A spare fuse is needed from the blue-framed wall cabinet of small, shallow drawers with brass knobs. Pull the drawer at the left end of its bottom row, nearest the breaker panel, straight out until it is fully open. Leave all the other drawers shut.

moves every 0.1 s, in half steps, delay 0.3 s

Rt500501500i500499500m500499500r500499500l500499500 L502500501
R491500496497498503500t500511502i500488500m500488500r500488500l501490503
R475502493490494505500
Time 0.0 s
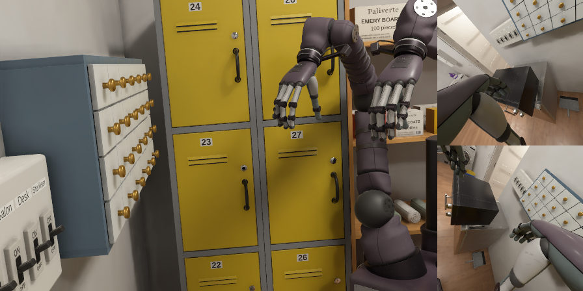C510 R553542551500600500431500427114t515476637i521609641m504609641r487610636l472611618e619539628 L587542491500600500569500572114t515524637i521391641m504391641r487390636l472389618e687532506

R454504485482488508500t500517502i500488500m500488500r500488500l500485501
R433506474474484511500t500514500i500488500m500488500r500488500l500488500
R418508462468480517500t500512500i500488500m500488500r500488500l500490499 L500498500
R408512454465478523500t500510500i500488500m500488500r500488500l500489500
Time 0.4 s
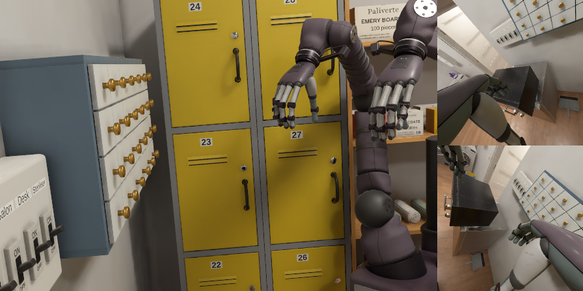C510 R551542551499600497432497426098t515486639i521598641m504599641r487599636l473601621e619539628 L587542491500600500569500572114t515524637i521391641m504391641r487390636l472389618e687532506

R408516445464476527500t500511500i500488500m500488500r500488500l500488500
R500498500500500500500t500508500i500493500m500493500r500493500l500495500
R497500501t500502500i500499500m500500499r500496500l500498500
Rt500501500i500500499m500501500r500497500l500498500
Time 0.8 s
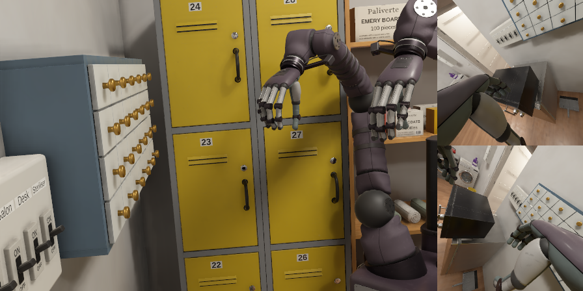C510 R541543546493599485440484422068t515501640i521584641m504584641r488585636l473586621e616540630 L587542491500600500569500572114t515524637i521391641m504391641r487390636l472389618e687532506

Rr500497500
Ri500499500m500499500r500497500l500497500
Rt500504500i500498500m500498500r500498500l500498500
Rt501515499i500492499m500495499
Rt500501500i500496500m500495500
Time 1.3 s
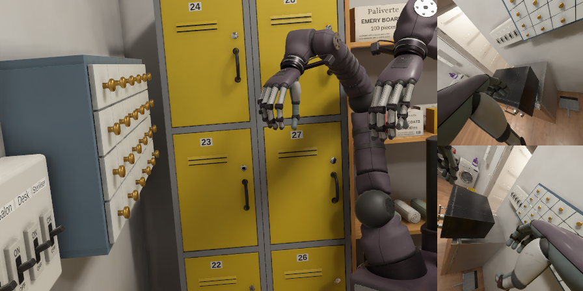C510 R541543546493598484440483422057t515508640i521579640m504580641r488577636l473579621e616540630 L587542491500600500569500572114t515524637i521391641m504391641r487390636l472389618e687532506

Rt500501500m500499500
R499500497499500502500t500510498i500494499m500496499
R492506482497502507500t500501500i500498500m500499500
R484512464495506513500t500510498i500493499m500495499
R472522438489508524500t499489501i500505501m500500501
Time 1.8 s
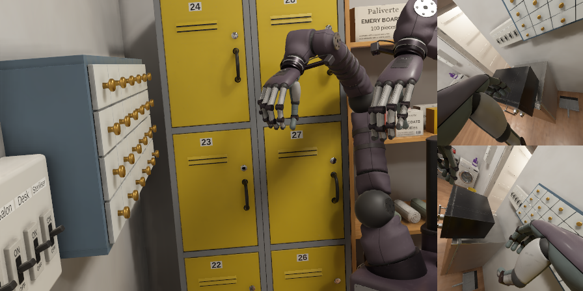C510 R541543546493598484440483422047t515513640i521574640m504576640r488575636l473578621e616540630 L587542491500600500569500572114t515524637i521391641m504391641r487390636l472389618e687532506

R466528416484506530500m500501501
R461534406477502536500m500502501
R458534402474496539500 L502500501
R458534404471490542500
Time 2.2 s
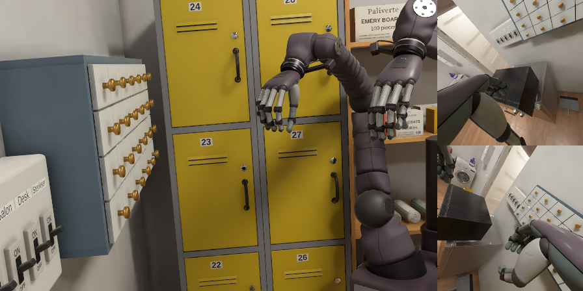C510 R538545541487598482439478424036t515520639i521569639m504573640r488575636l473578621e617539629 L586542491500600500569500572114t515524637i521391641m504391641r487390636l472389618e687532506

R459532407471486542500
R461532412472484540500
R461532417472480540500
R463530419472478540500
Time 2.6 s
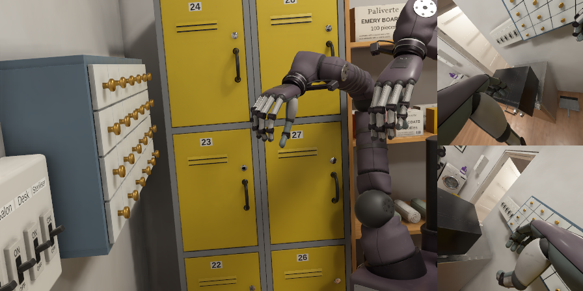C510 R530550526469590471445458428050t515510640i521575640m504574641r488575636l473578621e619539627 L586542491500600500569500572114t515524637i521391641m504391641r487390636l472389618e687532506

R461530423472478540500
R461528423472478539500
R461528423474476539500
R459526422476476540500
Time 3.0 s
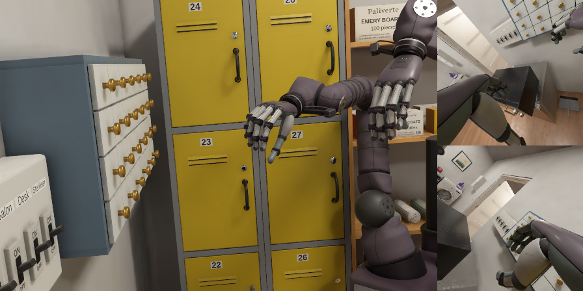C510 R523554512454577455464438431050t515510640i521575640m504574641r488575636l473578621e619537623 L586542491500600500569500572114t515524637i521391641m504391641r487390636l472389618e687532506

R455526423475478542500
R452524419475480542500
R447524415477482543500
R443524409480486546500
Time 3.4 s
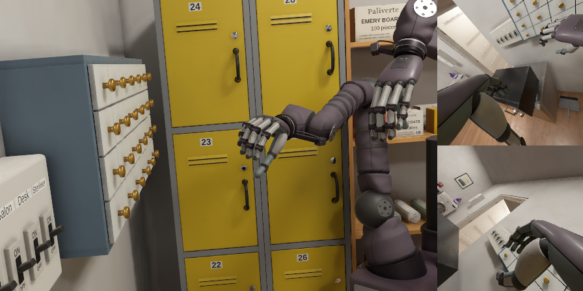C510 R516557499446559440487424437050t515510640i521575640m504574641r488575636l473578621e612533614 L587542491500600500569500572114t515524637i521391641m504391641r487390636l472389618e687532506

R437526403482492547500
R431524396486500548500
R425522394490510548500
R424518398494520543500
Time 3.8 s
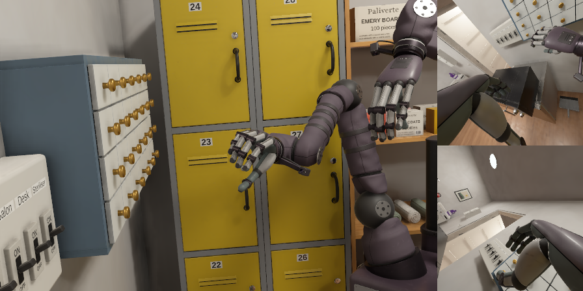C510 R508560485442539428511417446050t515510640i521575640m504574641r488575636l473578621e592533607 L586542491500600500569500572114t515524637i521391641m504391641r487390636l472389618e687532506

R425514405498530538500
R430510420501540530500
R436506432505544526500
R444504446505548519500
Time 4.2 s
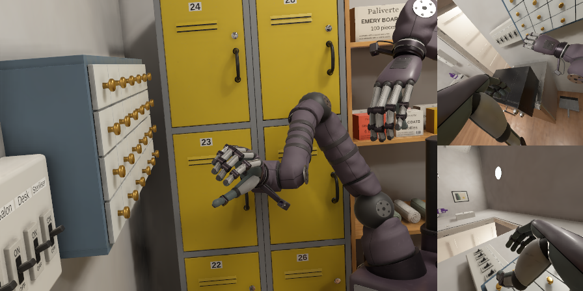C510 R496563469433519428531419450050t515510640i521575640m504574641r488575636l473578621e567541597 L586542491500600500569500572114t515524637i521391641m504391641r487390636l472389618e687532506

R446500456507550516500
R452500464506550513500
R453498471506550511500
R457498477507550509500
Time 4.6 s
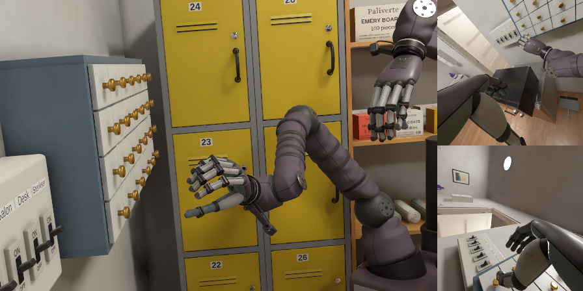C510 R484564458417508444531424443050t515510640i521575640m504574641r488575636l473578621e556548585 L586542491500600500569500572114t515524637i521391641m504391641r487390636l472389618e687532506

R460498482505550508500
R465498484505548508500
R470500488504542506500
R478500491504534506500
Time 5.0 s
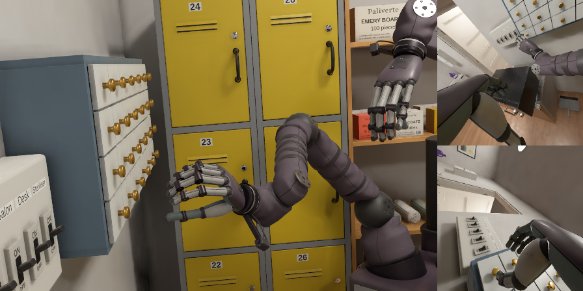C510 R475564454405504468519428434050t515510640i521575640m504574641r488575636l473578621e554552573 L586542491500600500569500572114t515524637i521391641m504391641r487390636l472389618e687532506

R484500496503524503500
hold
hold
hold
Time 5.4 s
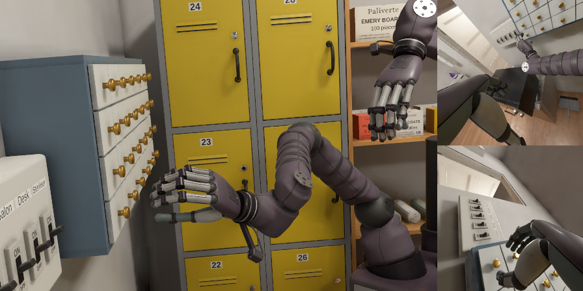C510 R469564453400501491505430429050t515510640i521575640m504574641r488575636l473578621e553557562 L586542491500600500569500572114t515524637i521391641m504391641r487390636l472389618e687532506

hold
hold
hold
hold
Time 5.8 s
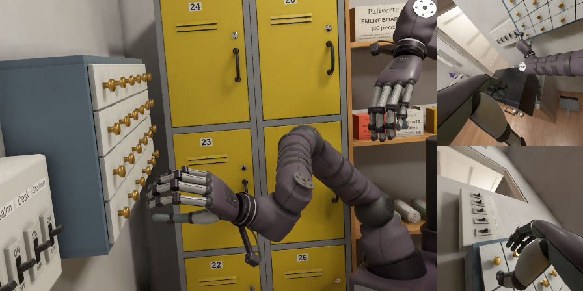C510 R468564453400500497502430428050t515510640i521575640m504574641r488575636l473578621e553558559 L586542491500600500569500572114t515524637i521391641m504391641r487390636l472389618e687532506

R503494503
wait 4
R482498497t500506500i500496500m500495500r500495500l500495500
R461498496499502502500
R442498495i500496500m500495500r500495500l500495500e477532481
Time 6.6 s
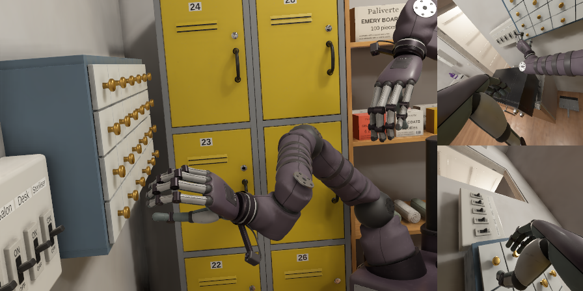C510 R468564453400500497502430428050t515510640i521575640m504574641r488575636l473578621e554558559 L586542491500600500569500572114t515524637i521391641m504391641r487390636l472389618e687532506

R435498496t500503500i500496500m500495500r500495500l500495500
R443498497t500503500i500496500m500495500r500495500l500495500
R457496501t500503500i500496500m500495500r500495500l500495500
R477498500t500504500i500496500m500495500r500495500l500495500
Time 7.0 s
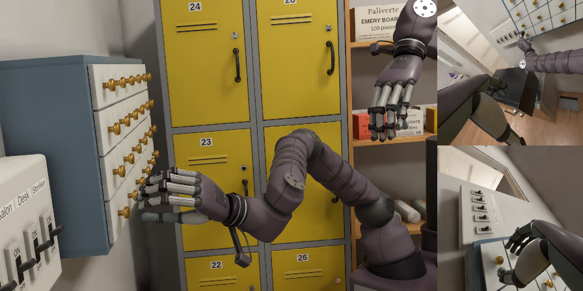C510 R462564452400500498501430428039t515515640i521570640m504569641r488570636l473573621e552560557 L586542491500600500569500572114t515524637i521391641m504391641r487390636l472389618e687532506

R489496502t500504500i500496500m500495500r500495500l500495500
Rt500504500i500496500m500495500r500495500l500495500
R499498502t500504500i500496500m500495500r500495500l500495500
Rt500504500i500496500m500495500r500495500l500495500
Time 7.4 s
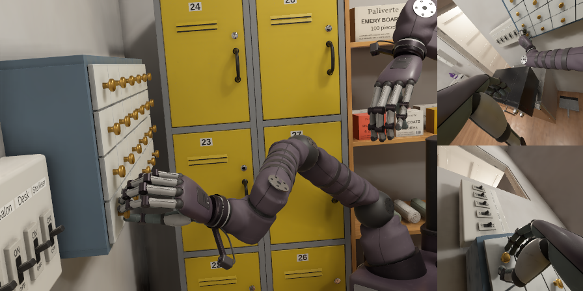C510 R455564452400500498501430428030t515519640i521565640m504563641r488564636l473566621e550564555 L586542491500600500569500572114t515524637i521391641m504391641r487390636l472389618e688532506

Rt500505500i500496500m500495500r500495500l500495500
Rt500505500i500496500m500495500r500495500l500495500
Rt500505500i500496500m500495500r500495500l500495500
Rt500505500i500496500m500495500r500495500l500495500
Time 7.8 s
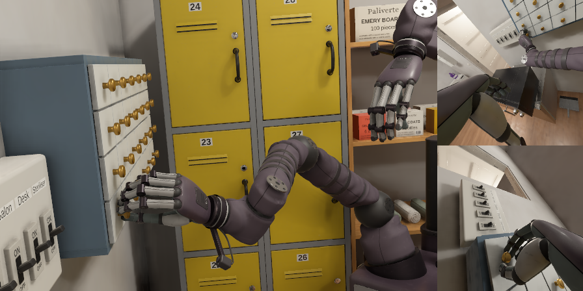C510 R455564452400500498502430428019t515524640i521560640m504556641r488557636l473560621e549564555 L586542491500600500569500572114t515524637i521391641m504391641r487390636l472389618e688532506

Rt500499500i500496500m500495500r500495500l500495500
Ri500501500m500494500r500495500l500495500
Rt501510497i500496498m500498498r500498500l500498500
Rt502525492i499490495m500496496
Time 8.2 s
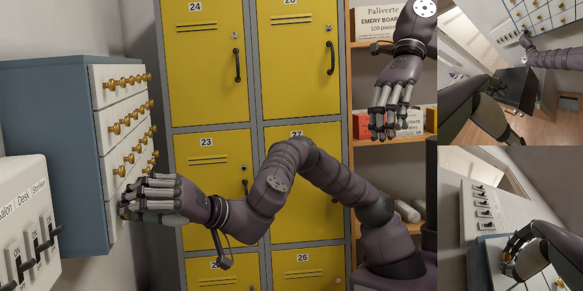C510 R455564452400500498502430428011t515527640i521557641m504551641r488551636l473553621e549564555 L586542491500600500569500572114t515524637i521391641m504391641r487390636l472389618e687532506

R504498501t504537486i498482492m500494495
R513496501t504537484i498481491m501490494
R522494498t504534485i498480491
R541494499i498479491m501490495r500499500l500499500
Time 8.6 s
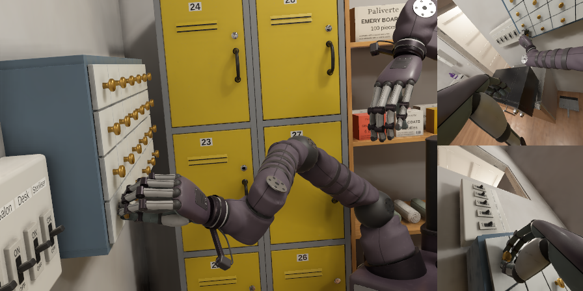C510 R454564452400500498501430428006t515531639i521556640m504548640r488548636l473550621e549564555 L586542491500600500569500572114t515524637i521391641m504391641r487390636l472389618e687532506

R561494498
R580494499i499480491
R591492499
R594492500
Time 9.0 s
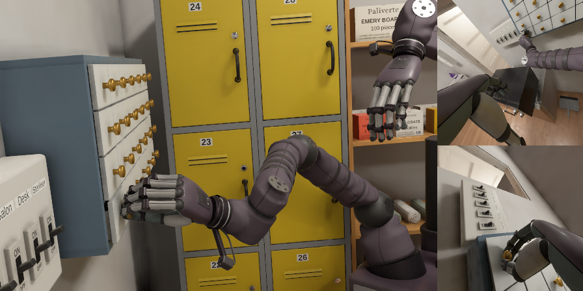C510 R456564453400500498501430428004t515533639i520556640m504547640r488548636l473550621e550564556 L586542491500600500569500572114t515524637i521391641m504391641r487390636l472389618e687532506

R593494497
R583496496
R572496496
R560496495
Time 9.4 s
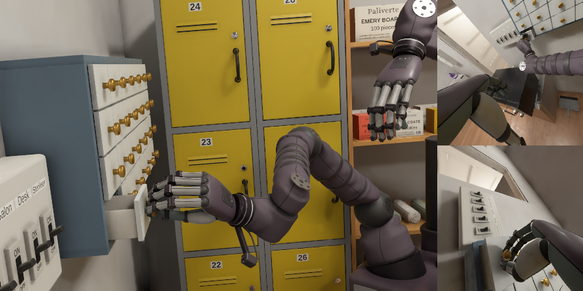C510 R468564453400500498502430429002t517533639i522556640m504545639r488547636l473550621e553559558 L586542491500600500569500572114t515524637i521391641m504391641r487390636l472389618e688532506

R549496495t501533485m500494495
R536496495
hold
hold
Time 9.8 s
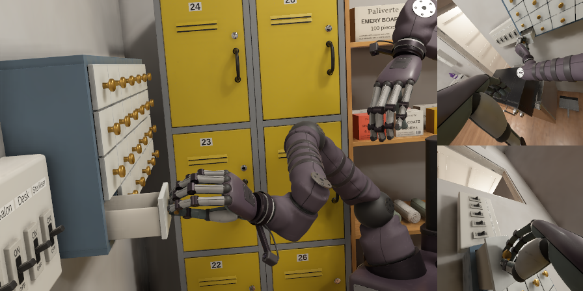C510 R477564453400499498502430429002t517533639i522556640m504545639r488547636l473550621e556556560 L586542491500600500569500572114t515524637i521391641m504391641r487390636l472389618e687532506

R519494495
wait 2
R517494494t501517494i498489496m501497498
Rt499500500i500499500m500499500
R516494493t500498500i500502500m500502500r500502500l500502500
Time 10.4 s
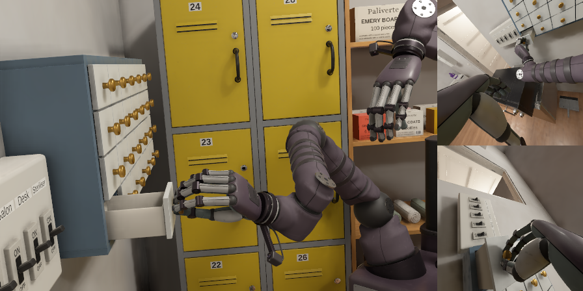C510 R478564453400500498501430429002t516533639i522556640m503545639r488547636l473550621e556555560 L586542491500600500569500572114t515524637i521391641m504391641r487390636l472389618e688532506

R513494494t500496500i500504500m500504500r500505500l500505500
R510496495t500491500i500510500m500513500r501510499l500511500
Rt500478499i500524499m500529499r500523500l500524500
Rt500473499i499524500m500530499r500520500
R503498499t499482500i499512500m501520500l500514500
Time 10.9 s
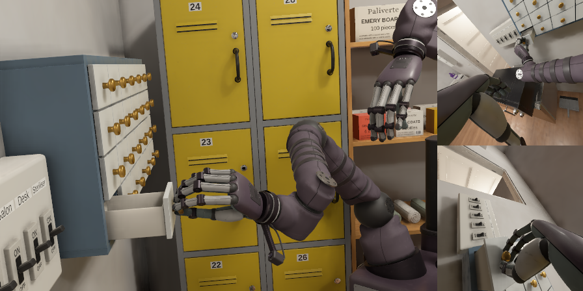C510 R479564453400500499501430428012t516527639i522560640m503550640r488550636l473553621e556555560 L586542491500600500569500572114t515524637i521391641m504391641r487390636l472389618e688532506

R508498501t499496500i499499500m501505501r500510500l500509500 L502498501
R516498502i499495500m501498501l500506500
R533498504t500503500
R551498502e508492507
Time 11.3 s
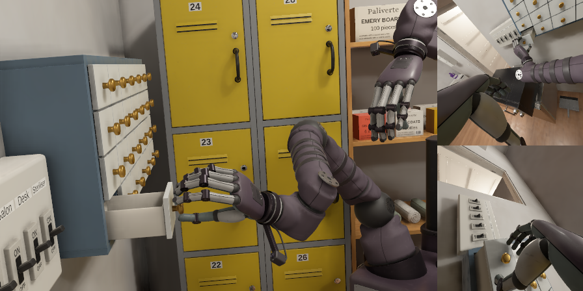C510 R480564452400500498502430428064t515502639i522582640m504580640r488572636l473575621e557555559 L586542491500600500569500572114t515524637i521391641m504391641r487390636l472389618e688532506

R574498503
R590496505
R597496505 L501498503
R590498505
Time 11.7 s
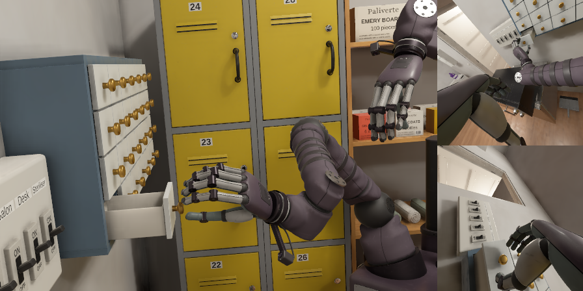C510 R485564452400499498502430428057t515506639i521578640m504578640r488578636l473581621e558554560 L586542491500600500569500572114t515524637i521391641m504391641r487390636l472389618e687532506

R574500503
R552498503 L501500503
R533498502
hold
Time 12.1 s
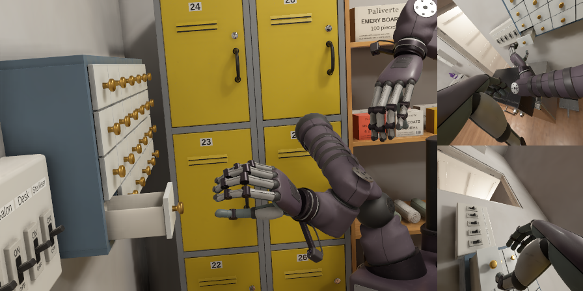C510 R498564453400499498502430428057t515506639i521578640m504578640r488578636l473581621e561551561 L586542491500600500569500572114t515524637i521391641m504391641r487390636l472389618e687532506

hold
hold
R501498503
hold
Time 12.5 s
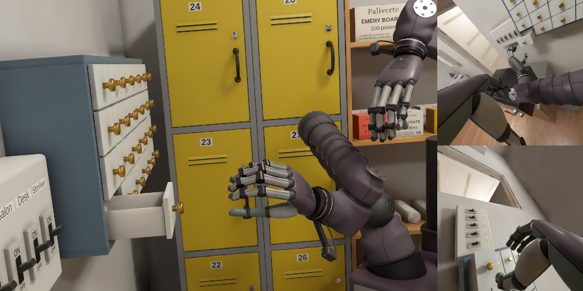C510 R504564453400499498502430428057t515506639i521578640m504578640r488578636l473581621e563550561 L586542491500600500569500572114t515524637i521391641m504391641r487390636l472389618e687532506

hold
hold
hold
hold
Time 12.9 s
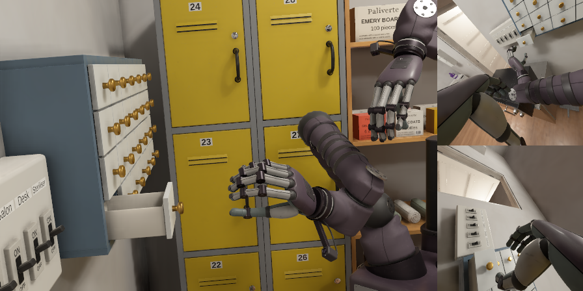C510 R504564453400500498502430428057t515506639i521578640m504578640r488578636l473581621e563550561 L586542491500600500569500572114t515524637i521391641m504391641r487390636l472389618e687532506

hold
hold
hold
hold
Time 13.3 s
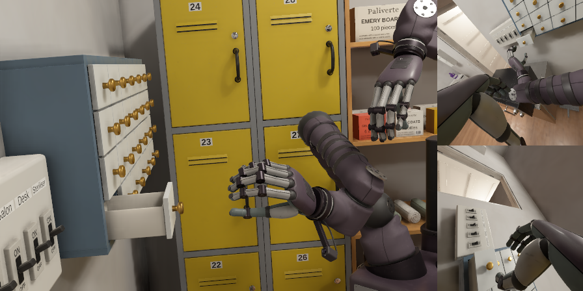C510 R504564453400500498502430428057t515506639i521578640m504578640r488578636l473581621e563550561 L586542491500600500569500572114t515524637i521391641m504391641r487390636l472389618e687532506

done
